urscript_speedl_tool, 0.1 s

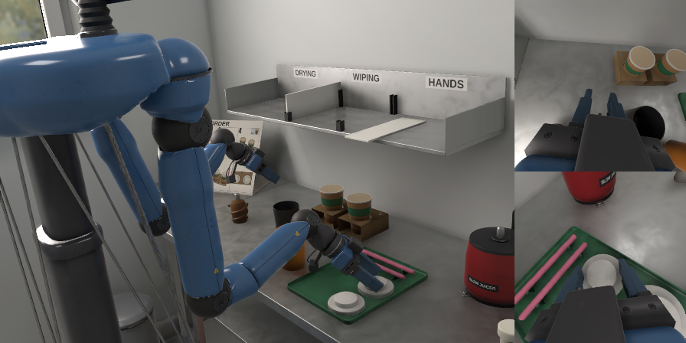R 228 688 1143, 72 68 -11, -15 0 -99, 66. L -7 558 1611, 63 71 31, 45 0 -90, 31. Base. Camera 724, -3 31 95, 99 10 0

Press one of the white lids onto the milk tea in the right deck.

speedl(in_tool([-0.001, 0.002, 0.009, 0.00, 0.00, 0.00]), a=5) # right
rq_move(84) # right
speedl(in_tool([0.000, 0.000, 0.000, 0.00, 0.00, 0.00]), a=5) # left
rq_move(171) # left
set_base([0.000, 0.000, 0.00])
